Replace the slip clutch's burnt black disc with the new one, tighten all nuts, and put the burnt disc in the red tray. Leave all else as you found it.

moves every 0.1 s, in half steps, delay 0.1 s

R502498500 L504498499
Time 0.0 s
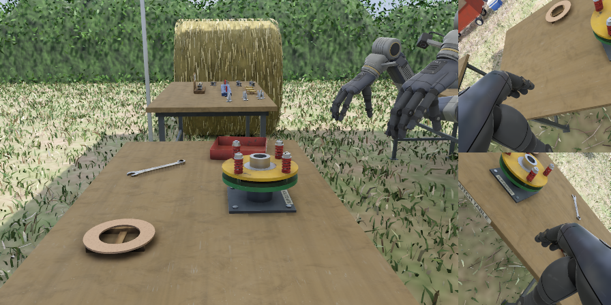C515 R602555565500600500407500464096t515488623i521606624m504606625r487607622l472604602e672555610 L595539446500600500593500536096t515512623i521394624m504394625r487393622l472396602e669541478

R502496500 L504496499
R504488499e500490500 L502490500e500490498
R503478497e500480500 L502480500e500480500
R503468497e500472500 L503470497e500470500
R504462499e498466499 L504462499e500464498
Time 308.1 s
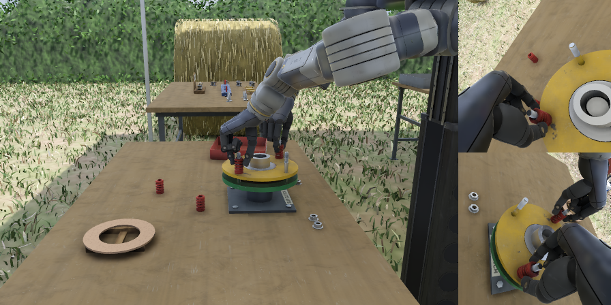C515 R536567515500600500446500416011t515527624i515563626m507543574r490540566l479539560e563520615 L507567485500600500590500455009t515470625i515436627m506457574r490460566l479460559e549499397

Ri501495499 Lt501487496i503516495m500500497r500500497l500500497
Rt501508498i502488497m500500498r500500498l500500498 Lt501484494i503519493
Rt501513496i503483495m500500497r500500497 Li503518494m500500497r500500497
Rt501514495i502483494m500500497r500500497l501500497 Lm500500497r500500497l501499498
R504480499t501515495i502483494m500500497r500500497 L504480499m500500497l501499498
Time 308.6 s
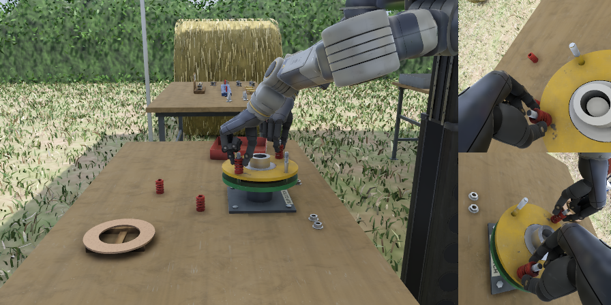C515 R536567515500600500446500416008t515529624i516561626m507543572r490540564l479539558e563520615 L507567485500600500590500455007t515469624i515438626m506456571r490460563l479460556e549499397

R504450499m500500497r500500497l501501497 L504450499m500500497r500500497l500499498
R502426500t501515496m500500497r500500497 L502424500
R500414500m500500497r500500497l500500498 L500414500500498500500t502485496m500500497r500499497l500500498
R473430498500496500500m500500497r500500497l500500498 L471430499e496450507
R427458495500488500500 L427458497500498500500m500500497r500499498l500499498e482466521
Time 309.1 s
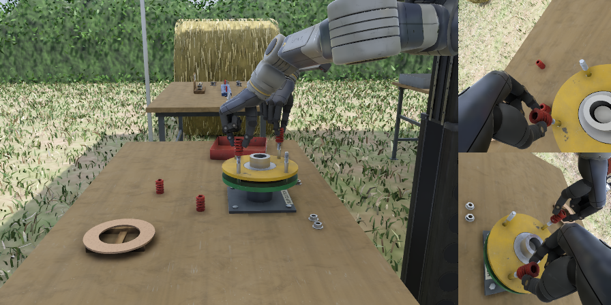C515 R536553515500600500446500416008t515529624i515561625m507544568r491540560l479540554e558513615 L507553484500600500590500456007t515469624i516438626m506456567r490460559l479459553e550490396

R392482495500484500500m500500497r500501498l500501498 L392480497500496500500e475490525
R377496495500482500500 L379496494500496500500t502483495i502516494m500499498r500499499l500499499e468506537
R377502495500480500500e458496465 L377502493500496502500e462512540
R379502494500480500500m500501498r499501499l500501499e456498455 L379500494500494502500e462516548
R386512495500482502500e457506449 L385510493500494502500t502484495m500500499r499499499e462524555
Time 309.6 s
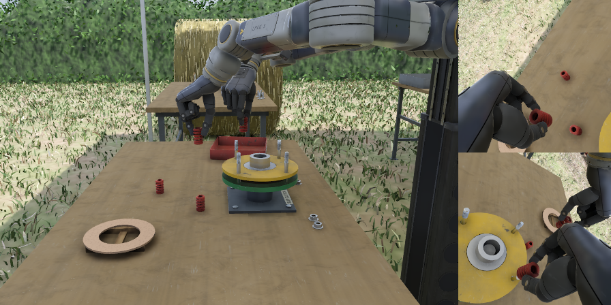C515 R507547514501600500459501409008t515529624i515560625m507544564r491541557l479541552e547507608 L479548484501600500591499459008t515470624i515439626m506455564r490458557l478458551e542487405

R394530495499482502500e460516446 L393532493500496502500e461536559
R419558497499486502500r500502499e472528451 L419560495e472546552
R455590501500494502500e491544465 L456588496499498502500e482554537
R484608502500498502500e505554478 L485606499e496560528
R500608500e512554481 L500610500e499562523
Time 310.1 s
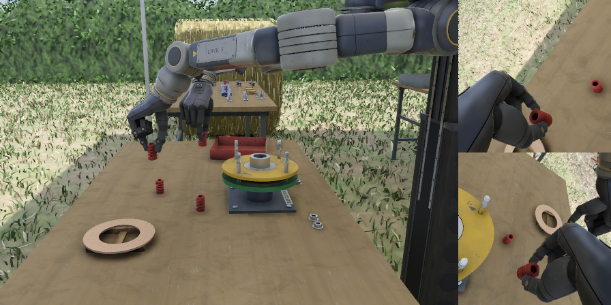C515 R482560513501600500472500404009t515529624i515560625m507545562r490543556l478542551e539513596 L453560482501600500593499462008t515470624i515439626m506455563r490458556l478458551e534497418

R504602501e514552480 L506606499500500502500e501560522
R502596501e511548479 L504598499e502556526
R502578500e507536480 L504580499e502546526
R502554500 L504554501e501532520
R502528501 L504528499
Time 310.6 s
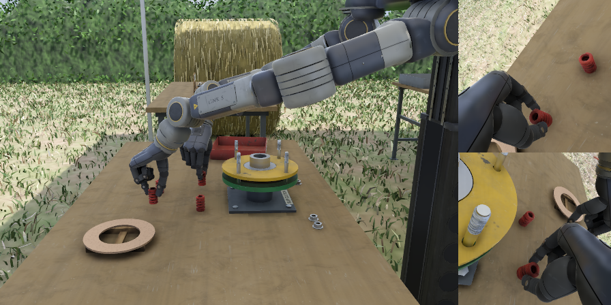C515 R482588513500600500472500404009t515529624i515560625m507545562r490543556l478542551e542526591 L453588482500600500593500462008t515470624i515439626m506455563r490458556l478458551e535512424

R504510501 L504510499
hold
hold
Ri502485495 Li503515495r500499500
Rt500507498i501493498 Lt501492498i501507498
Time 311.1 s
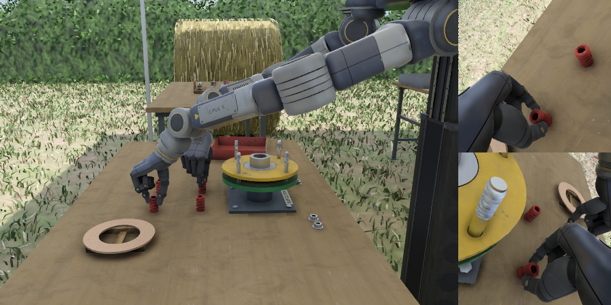C515 R482592513500600500472500404009t515529624i515560625m507545562r490543556l478542551e543528590 L453592482500600500593500462008t515470624i515439626m506455563r490458556l478458551e535514425

Rt500499500i500501500 Lt500501500i499500500r500501500
Rt500498500i500501500 Lt500502500i499499500r500501500
Rt500497500i500502500 Lt500503500i500498500
Rt500497500i500503500 Lt500503500i500497500
Rt500492500i500510500m500499503r500499502l500499501 Lt500508500i500491500m500501503r500501502l500501502
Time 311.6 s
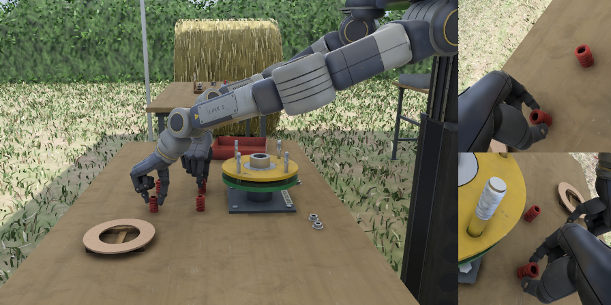C515 R482592513500600500472500404013t515526624i515563626m507545562r490543556l478542551e543528590 L453592482500600500593500462012t515473624i515436626m506455563r490458556l478458551e535514425

Rt500495500m500499504r500499504l500499503 Lt500506500m500500504r500501504l500501503
Rm500500506r500497505l500500505 Lm500502507l501502505
R502498500m499500506r500499506l500500504 Lm500501507r500501506l500501503
Rm499500506l500499502 Lm500500506l501502503
Rm500500505r500501503l500500502 Lm500500502r500500504l501501503
